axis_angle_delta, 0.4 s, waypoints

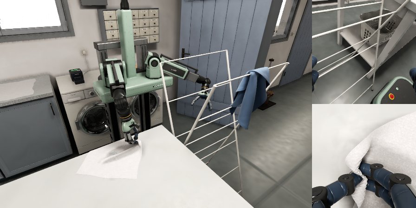R 515 -246 905, 22 13 -97, 49 -87 0, 0, tips 0 -9 143, 12 -1 145, -12 3 142. L 384 410 873, 52 -66 -54, -69 -70 19, 126, tips 0 75 145, 12 -74 147, -12 -74 147. Camera 1256 -536 1583, -75 45 -48, 52 85 -2

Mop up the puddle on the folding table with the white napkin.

right position: 0.4 5.0 0.1; rotation: 0.21 -0.29 0.93 4.6; thumb: 0.0 1.8 -1.0; index: 0.0 -1.7 -0.9; middle: 0.0 -0.8 -0.4
left position: 0.0 0.0 0.0; rotation: -0.88 -0.48 -0.04 0.8
